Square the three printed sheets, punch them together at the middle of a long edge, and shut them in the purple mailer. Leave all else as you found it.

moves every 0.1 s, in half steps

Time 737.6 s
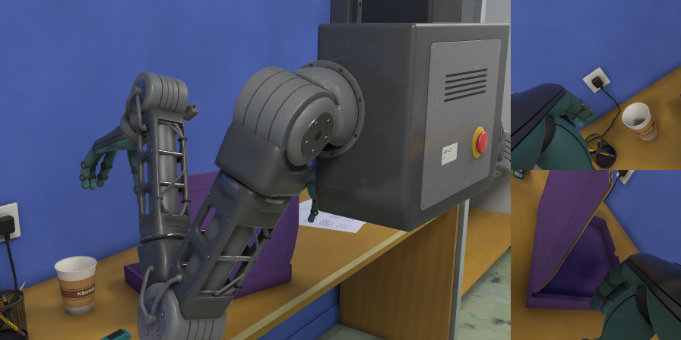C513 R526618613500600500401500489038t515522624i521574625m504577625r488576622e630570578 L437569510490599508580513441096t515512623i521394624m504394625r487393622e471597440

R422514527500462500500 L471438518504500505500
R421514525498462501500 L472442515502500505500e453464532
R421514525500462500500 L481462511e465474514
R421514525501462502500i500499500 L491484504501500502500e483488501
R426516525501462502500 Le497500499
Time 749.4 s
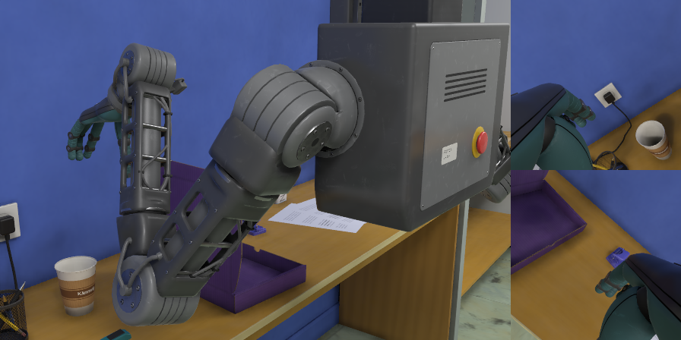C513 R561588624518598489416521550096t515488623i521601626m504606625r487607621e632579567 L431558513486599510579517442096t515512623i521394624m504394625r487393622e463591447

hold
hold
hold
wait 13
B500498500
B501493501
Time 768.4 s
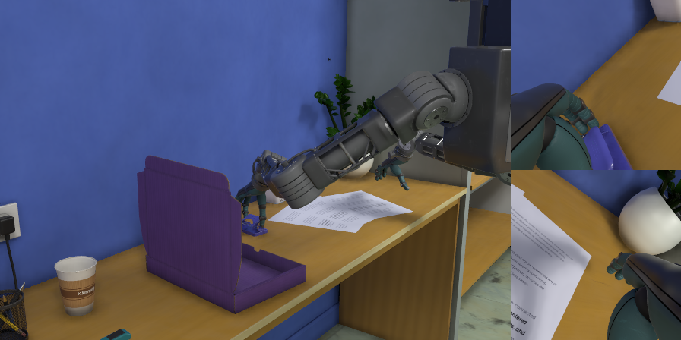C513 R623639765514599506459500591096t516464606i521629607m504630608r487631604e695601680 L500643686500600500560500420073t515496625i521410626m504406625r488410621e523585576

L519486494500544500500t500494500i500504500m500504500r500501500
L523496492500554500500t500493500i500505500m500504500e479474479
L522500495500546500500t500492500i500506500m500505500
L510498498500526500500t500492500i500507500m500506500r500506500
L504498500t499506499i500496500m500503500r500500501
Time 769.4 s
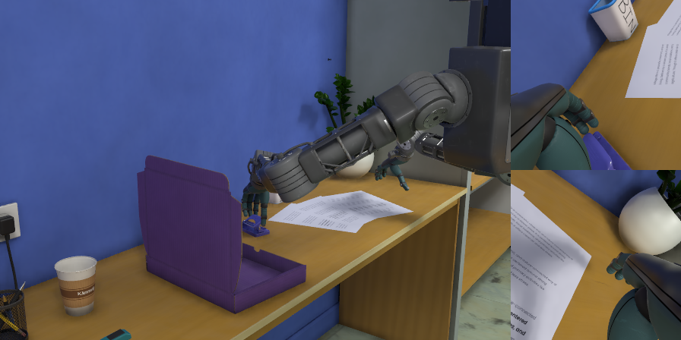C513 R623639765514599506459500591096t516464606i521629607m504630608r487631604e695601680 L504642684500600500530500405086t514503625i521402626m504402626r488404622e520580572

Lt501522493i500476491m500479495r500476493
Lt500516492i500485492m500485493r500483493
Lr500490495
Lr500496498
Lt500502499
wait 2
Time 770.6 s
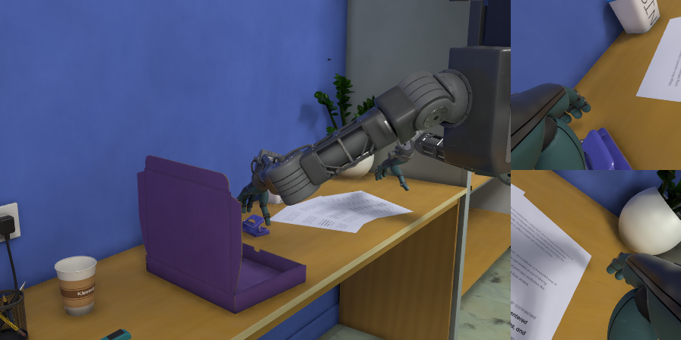C513 R623639765514599506459500591096t516464606i521629607m504630608r487631604e695601680 L503643684500600500546500411096t515524616i521383617m504382618r487382614e521582572

L495506498500480500500
L497510497500482500500
L497518499500484500500
L498526501500490500500
L498530501
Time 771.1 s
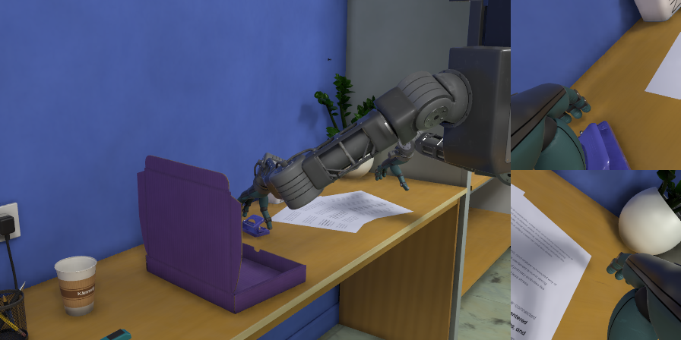C513 R623639765514599506459500591096t516464606i521629607m504630608r487631604e695601680 L502647684500600500557500418096t515524616i521382617m504382618r487382614e523584574

L500520500
L500508500
hold
hold
Lt500492505i500511507m500512507r500511507
Lt500488507i500512507
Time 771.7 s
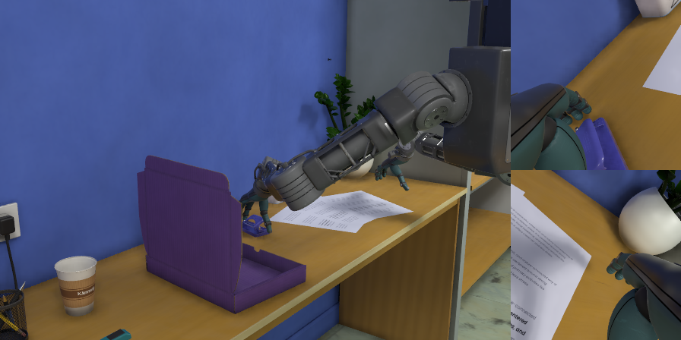C513 R623639765514599506459500591096t516464606i521629607m504630608r487631604e695601680 L502649684500600500557500418096t515521619i521387621m504387622r487387618e523585574

Li500514507m500512506r500512506
Lt500491504i500514503m500512502r500512502
Lt500487502m500511500r500511501
Li500504501m500512500r500512500
Lt500497501m500499500r500505500
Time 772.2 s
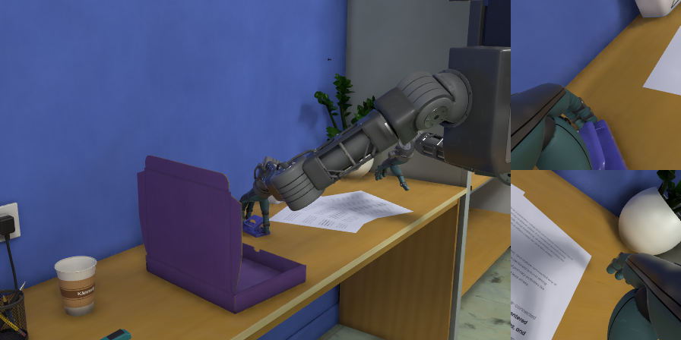C513 R623639765514599506459500591096t516464606i521629607m504630608r487631604e695601680 L502648684500600500557500418091t515508623i521401626m504403625r487404622e523585574

Lt500492502i500506501m500500501r500501500
Lt500489503i500505501r500501500
Li500505500m500502500r500501500
hold
Lt499491502
Lt499490502i500506501m500503500
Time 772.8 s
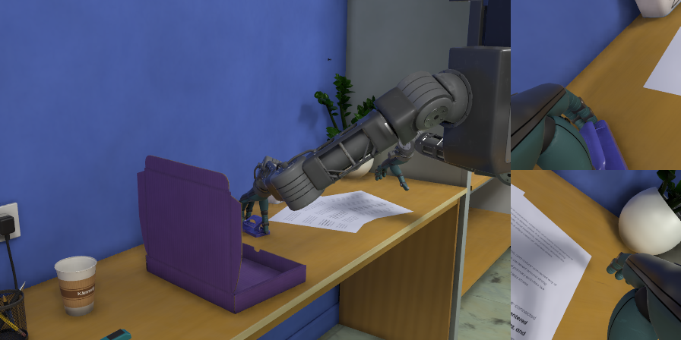C513 R623639765514599506459500591096t516464606i521629607m504630608r487631604e695601680 L502648684500600500557500418090t515507625i521402625m504402625r487403621e523585574

Lt499488502r501502500
L502492499500502500500
L504484498500506500500t500486502i500508501m500504500r501503501
L508482499501518502500
L510488498503528501500t500485502i499510501m500505500
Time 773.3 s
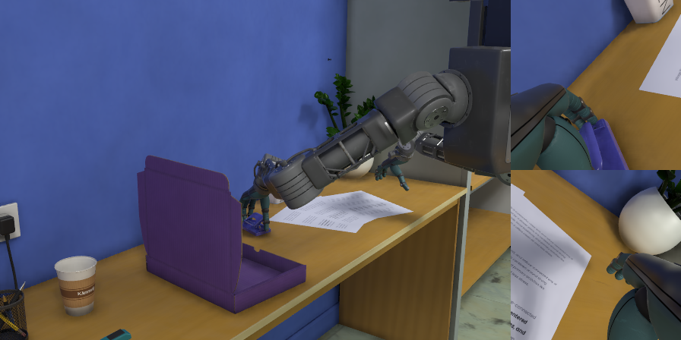C513 R623639765514599506459500591096t516464606i521629607m504630608r487631604e695601680 L503646684499600500550500413088t515506625i521402625m504402625r488404622e522584573

L514494496500536500500t500483502i499511501r500502500
L515496495500540500500t501482502m500506500
L518496496500542500500t501480502i499512502
L516498497500542500500
L516498497500542500500t500478502i500514502m500507500r500503500
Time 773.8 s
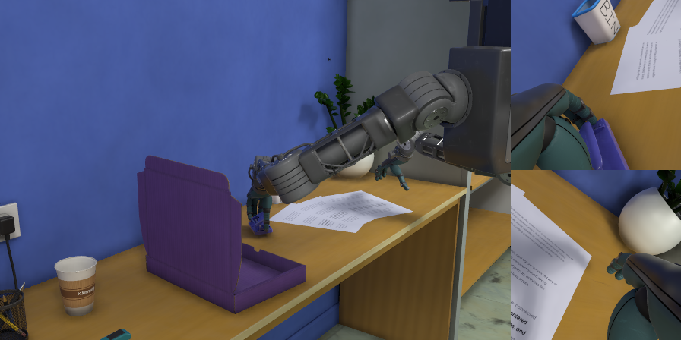C513 R623639765514599506459500591096t516464606i521629607m504630608r487631604e695601680 L507645683500600500521500402088t515505625i521402625m504402625r488404622e520580571

L517500494500542500500
L517498494500542500500
L518500496499542498500
L518500496500542500500
L518500496500542500500
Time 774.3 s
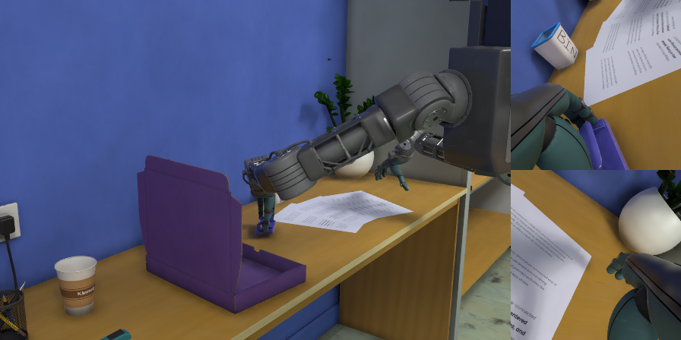C513 R623639765514599506459500591096t516464606i521629607m504630608r487631604e695601680 L512646681500600500481500402088t515505625i521402626m504402625r487406622e519578571

L518498496500542500500
L518498496498542501500
L518500496498542501500
L520500495500542500500
L517500494500542500500
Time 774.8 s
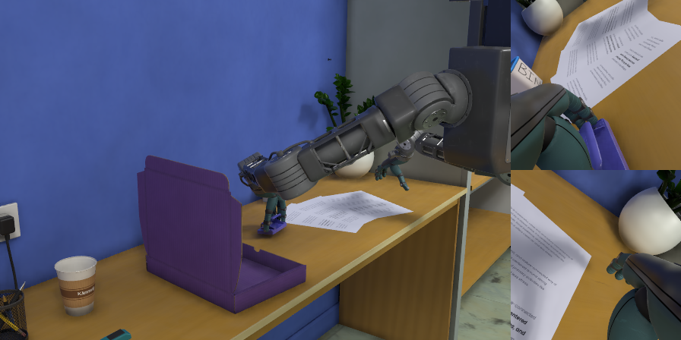C513 R623639765514599507459500591096t516464606i521629607m504630608r487631604e695601680 L516646680500600500447500415088t515505625i521402626m504402625r487406622e520579575

L517498494500542500500
L518498496498542501500i499515501m500508500r500502500
L518500496498542501500e503496530
L520500495500542500500e503496531
L517500494500542500500e503496531
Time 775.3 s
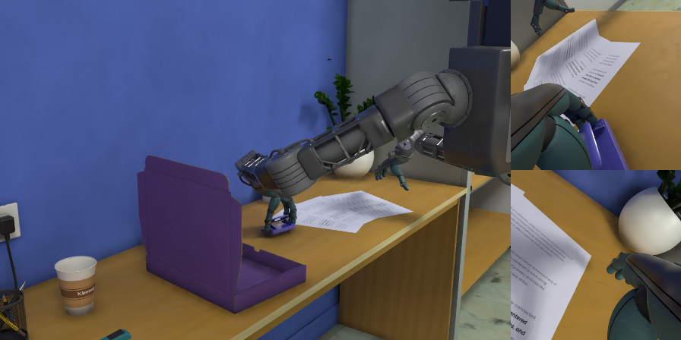C513 R623639765514599507459500591096t516464606i521629607m504630608r487631604e695601680 L521646679500600500420500440087t515505625i521403625m504402625r487407622e521579582

L517500494500542500500
L518500496498540501500
L518498496498540501500
L520498495498542501500
L518500496500542500500
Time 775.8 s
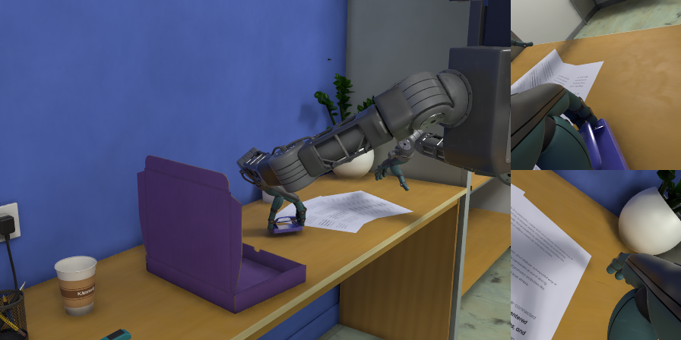C513 R623639765514599507459500591096t516464606i521629607m504630608r487631604e695601680 L525645678500600500404500472087t515505625i521403625m504402625r487407622e522579590

L520500495500542500500
L518500496499542498500
L518498496498542501500
L518500496498542501500
L519498494500542500500
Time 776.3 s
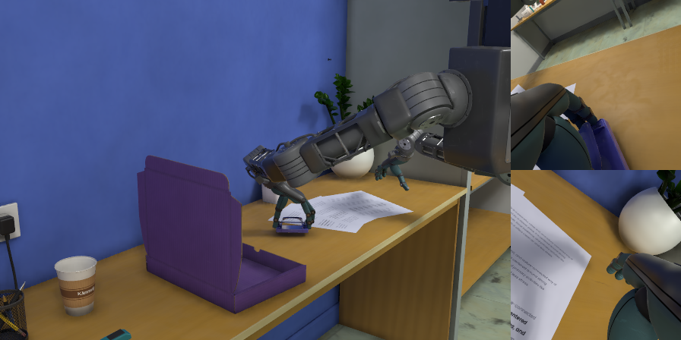C513 R623639765514599507459500591096t516464606i521629607m504630608r487631604e695601680 L529646677500600500400500505087t515505625i521403625m504402625r487407622e525578598

L519500494500542500500
L517500494500540500500t499479502i499515502r501502500
L516500497498538501500
L516502497498534501500
L513510499500526500500r501500500
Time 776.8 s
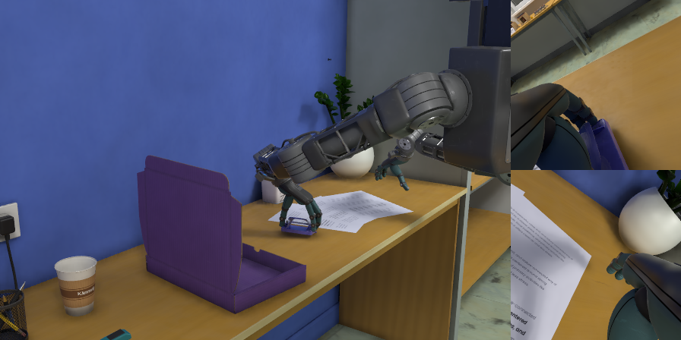C513 R623639765514599507459500591096t516464606i521629607m504630608r487631604e695601680 L534646675500600500408500540087t514505625i521403626m504402625r488408621e528578604

L505516498500516500500
L501514497
hold
Lt501480502r500499501
L501506497
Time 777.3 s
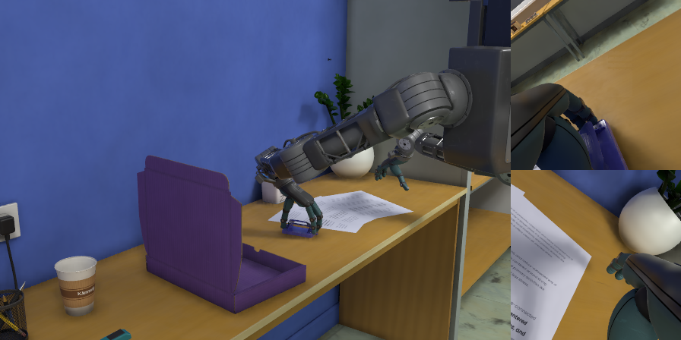C513 R623639765514599506459500591096t516464606i521629607m504630608r487631604e695601680 L534647675501600500410500544088t514505625i521403626m505402625r487407621e529578606

hold
Lt500490502i500508501m500504500
Lt499500500i500499500m500500501r501500500
Lt500502500i500498500m500498500r500498500
Lt500503500m500496500r500495500
Lt501507497i500490497m500488497r500487500
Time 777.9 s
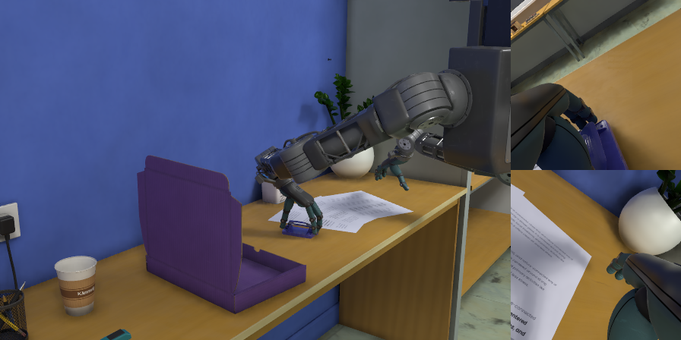C513 R623639765514599506459500591096t516464606i521629607m504630608r487631604e695601680 L534648675501600500410500544092t514508624i521401626m505401626r487407621e529578606

Lt501515493i500479489m500481492r501468489
Lt503517491i500482491m500485493r501472488
Lt502512493i500488493m499489494r500485492
Lt500506496m499495497r500499498
Lt498502498
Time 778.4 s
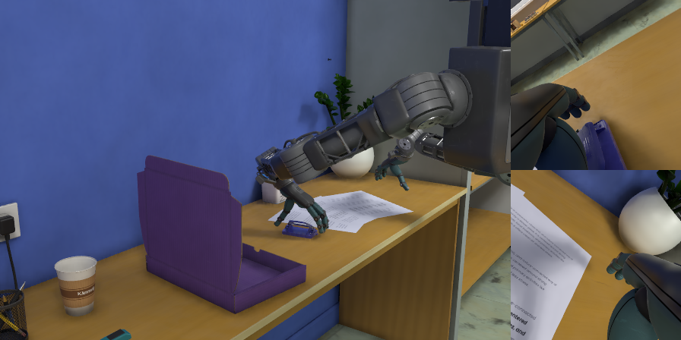C513 R623639765514599506459500591096t516464606i521629607m504630608r487631604e695601680 L534648675500600500410500544096t517526615i521380616m504380617r488377611e529578606

Lm500499499r500502501
hold
hold
L500472500t500508494i500491492m500491492r500492493e489486494
L501446502500496500500t500509492e479480488
L500436504500474500500r500492493e473484470
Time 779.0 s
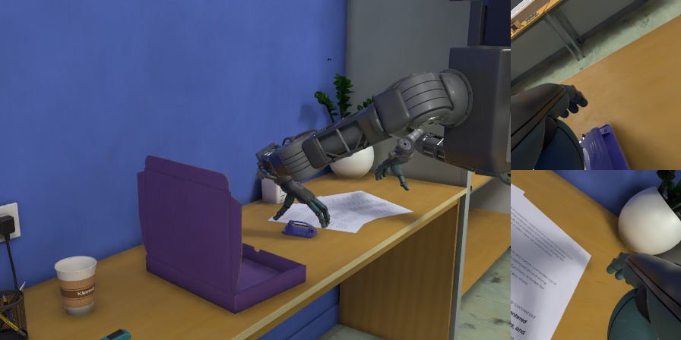C513 R623639765514599506459500591096t516464606i521629607m504630608r487631604e695601680 L534643675500600500410500544096t515534610i521373610m504372610r488372607e527576605

L502450505500450500500e473496455
L504468505499440498500
L504484505501442497500
L503492507502442499500
L501494506500438500500
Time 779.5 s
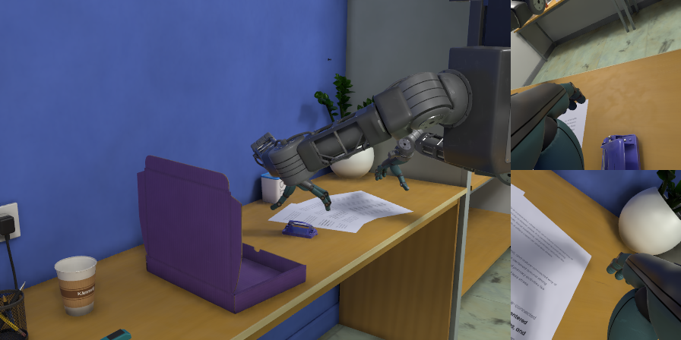C513 R623639765514599506459500591096t516464606i521629607m504630608r487631604e695601680 L535635677500600500400500499096t515536606i521371607m504370608r488369604e522577593

L501496508500430500500
L503498507502424499500
L503498507502422499500e483498433
L503498507502420499500
L504498509501420502500
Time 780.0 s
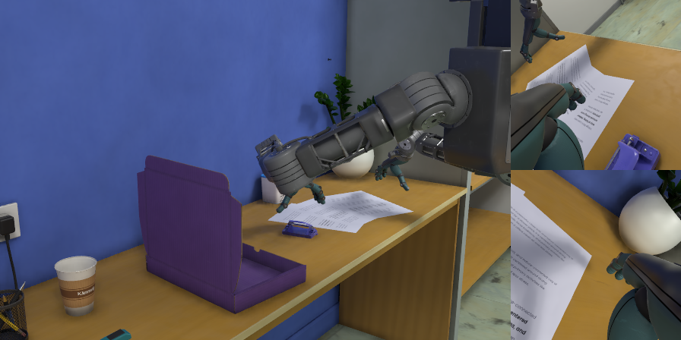C513 R623639765514599506459500591096t516464606i521629607m504630608r487631604e695601680 L536635678500600500417499445096t515536606i521371607m504370608r488369604e518577578

L504500509501420502500
L506502508502420504500
L506504508500420504500
L506506508500422504500
R501504502 L507506510500422504500
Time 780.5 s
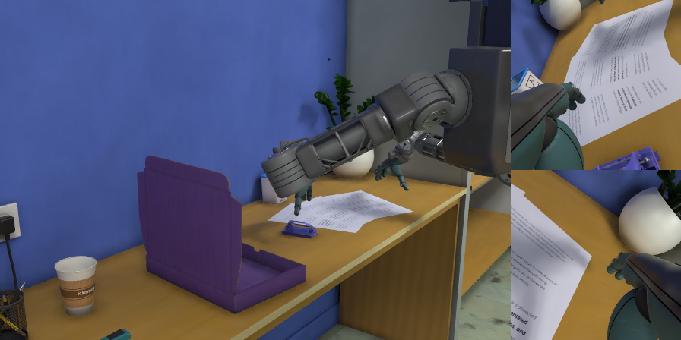C513 R623639765514599506459500591096t516464606i521629607m504630608r487631604e695601680 L537635680497600498471497404096t515536606i521371607m504370608r488369604e518577570

R499526507 L507508510500420504500
R497552512 L505506511501420506500
R498562510 L504508509499420507500
R498554505 L504510509499424507500
R500540500 L504512509497428508500
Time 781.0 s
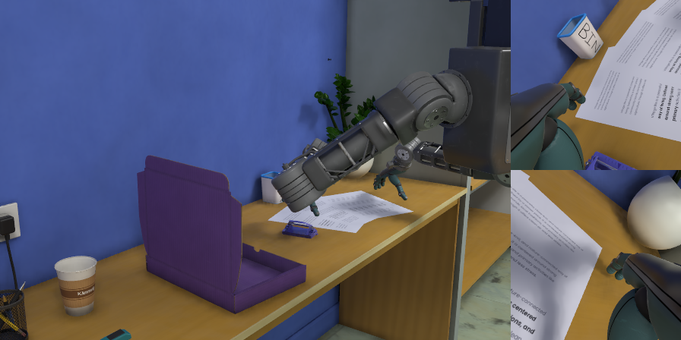C513 R623650767514599506459500591096t516464606i521629607m504630608r487631604e693602679 L538637683494600494544497410096t515536606i521371607m504370608r488369604e525587576

R500528500 L503512507497434508500
R500514500 L505512506496442506500
L502516505498446505500
L502530505498444505500
L502546505498444505500e547524549
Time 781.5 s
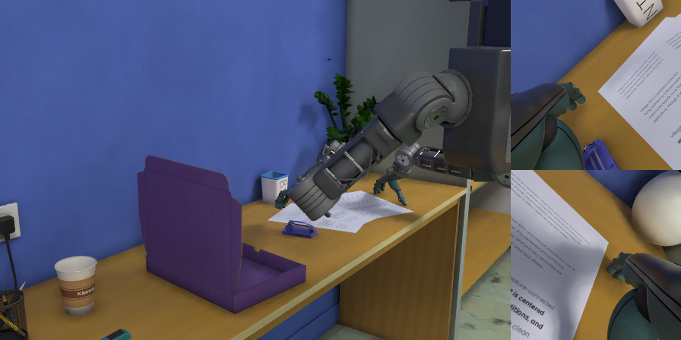C513 R623653767514599507459500591096t516464606i521630607m504630608r487631604e692602678 L539641684494599489583499444096t515536606i521371607m504370608r488369604e535596588

Ri501500500 L504556505497464503500
L501556502499486503500
L499546498
L499532498
L500514500500500500500
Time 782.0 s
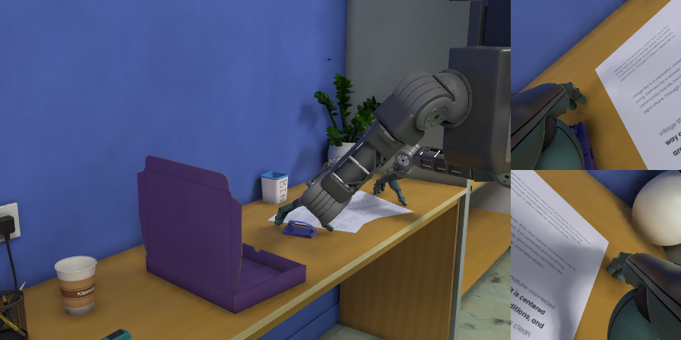C513 R623653767514599507459500591096t516464606i521630607m504630608r487631604e692602678 L539653685494599487591500459096t515536606i521371607m504370608r488369604e541599592

R500500500
L500500500
hold
hold
R500504500i499500500 L500504500
R500510500 L500510500
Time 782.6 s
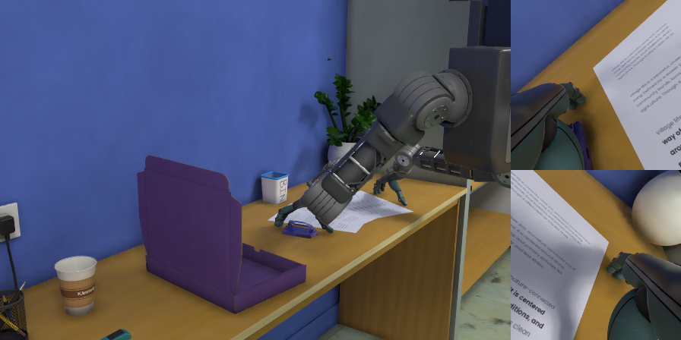C513 R623653767514599507459500591096t515464606i521630607m504630608r487631604e692602678 L539654685494599487591500459096t515536606i521371607m504370608r488369604e542600592

hold
hold
hold
L499506498t501500500
L499510498
Ri501499501 L499510498
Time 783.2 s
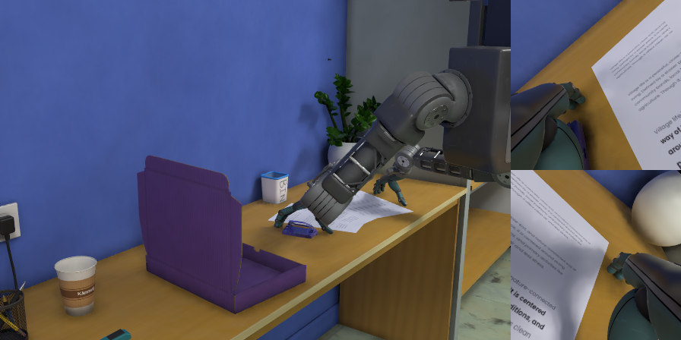C513 R623654767514599507459499591096t515463606i520630607m504631608r487631604e692602678 L539655685494599488591500459096t514537606i521370607m503369608r488369604e542600592

Rt500500501 L501510497
hold
Rm501499502 Lm501501501
Lt502500501
R495508494t499501500 Li500499500
R481510487 L501510497
R467510480497496499500m501499501 Lm502501501
R456510476497488499500t502501501i501499500 Li500501500
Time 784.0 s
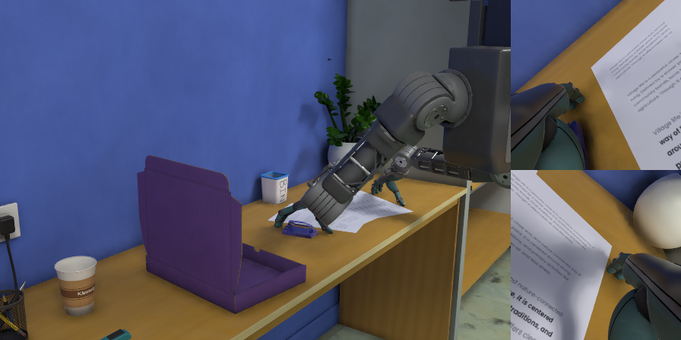C513 R620654766514599508459499591096t513464606i521630607m503632608r487631604e690602678 L539655685494599488591500459096t514537606i521369607m503369607r488369604e542600592

R456508476497484499500m502498501 Lt502499501
R455508474497482499500m502497501 Lt502499501m502502502
R455508474497482499500t503501501 Lt503499501i501502501
R455508474497482499500t504501501m503497501 Lm503502502
R454508477497484499500i502499501 Lt504499501
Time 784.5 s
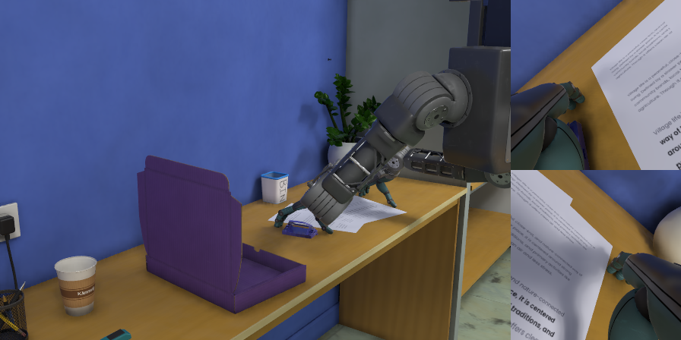C513 R609654761513599510446499584096t514463606i521630606m503631608r487631604e686602677 L539655685494599488591500459096t514537606i521370606m503369608r488369604e542600592

R453508475497482499500
R455508474497482499500t503501501 Li500501501
R455508474497482499500m502498502
R453508475497482499500 Lm502503502
R453508475497482499500 Lt504498501
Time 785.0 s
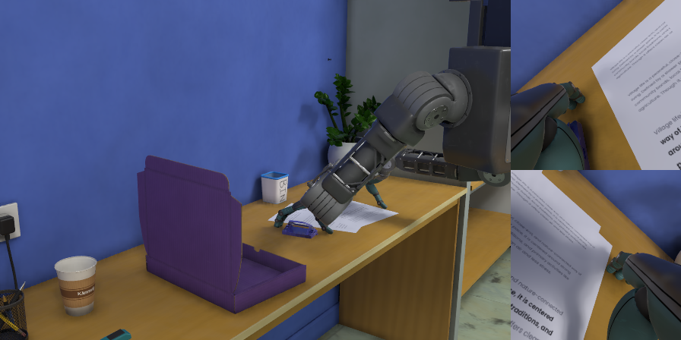C513 R597654756511599511435499576096t516463606i522630607m504631608r487631604e680600678 L539655685494599488591501459096t515537606i521370607m504369608r488369604e542600592

R454510472497482499500i500499501 Li500501501
R453510473497482499500t501501501m502497502 Lt504498502
R454510472497482499500 Li500501501
R452508471497482499500 Lm502503502
R454510471497484499500t501502501 Lt503497502m503503503
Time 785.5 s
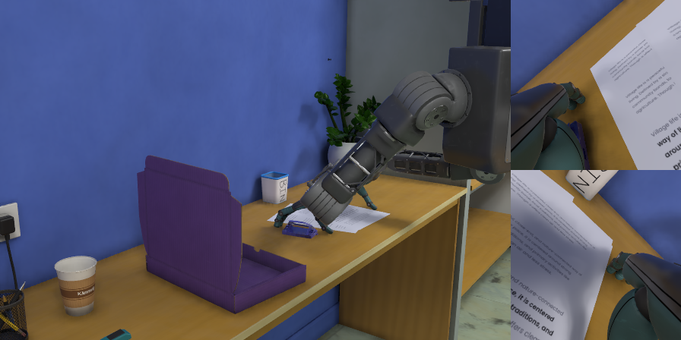C513 R587654751509599512426499567096t515463606i521630607m504631608r487631604e674598678 L539655685494599488591501459096t515537605i521370607m504369608r488369604e542600592

R452510471499484498500i500500501
R445510475498478496500
R431510479497470497500e440456514 Lt503497503
R435508483497472499500i501499501e445452519
R461510482499482498500t501501502m503498502e468468512
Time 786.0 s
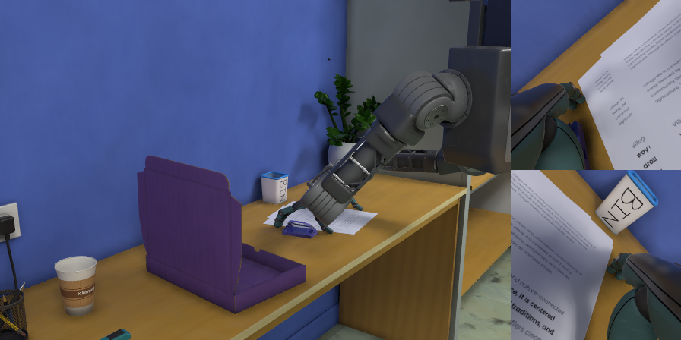C513 R570654746506599514414498550096t515464606i521630607m504630608r487631604e664591679 L539655685493599488591501459096t516537606i521371607m504370609r488369604e542600592

R485510481e488488503
R495510478497498497500i501499501e497500497
R495510478t502502502 Lt502497502i499500500
R494510477 Lm502503501
R498510481
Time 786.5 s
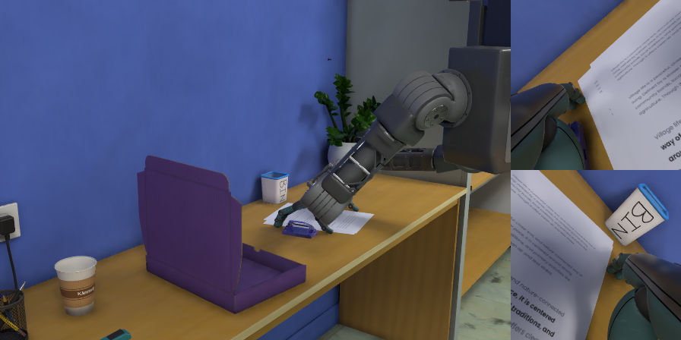C513 R567654743506599514412499548096t514464606i521630607m504631608r487631604e662590679 L539655685493599488591501459096t516537605i521371607m504370608r488369604e542600592

Rt503501501
Ri502498500
Lt501497502
Lt501498502i501500500
hold
Ri500499501
L505510502
Rm501497501 L510510508499498498500
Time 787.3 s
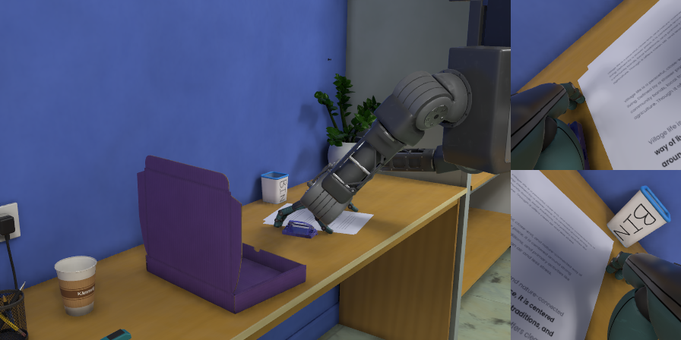C513 R567654742506599514412499548096t515464606i522629607m504631608r487631604e662591679 L539655685494599488591501459096t515537605i521370607m504370608r488369604e542600592

L513510514m503503503
L514510516
Ri500500501 L512510512499504498500
Rm501497502 L510510508499510498500
L510510508497516499500i501501501
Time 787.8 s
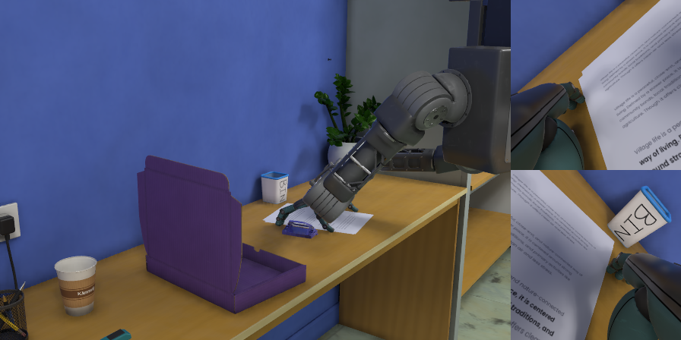C513 R567654742506599514412499547096t515464606i521630607m504630608r487631604e662591679 L540655689494599488591501458096t514537605i521370607m504369608r488369604e544600595

Ri500499500 L510510507497514499500
L509510505499502498500t503498502m503504502
L509510500501488497500
Rt502501500 L508510499499478498500t504498502
L507512497499478498500i500501501
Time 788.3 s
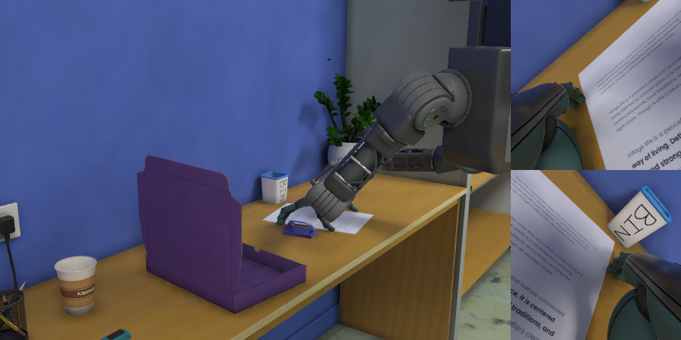C513 R566654742506599514412499547096t515464606i521629607m504630608r487631604e662591679 L541655691494599488592501460096t514537606i522370607m507369608r488369604e545600597

L505512496499494498500
L503512492497510499500m499505503e488496492
Ri500500501 L503512492497520499500m498505503
L503512492497522499500
Rt501501501 L502512490499512498500m500505502
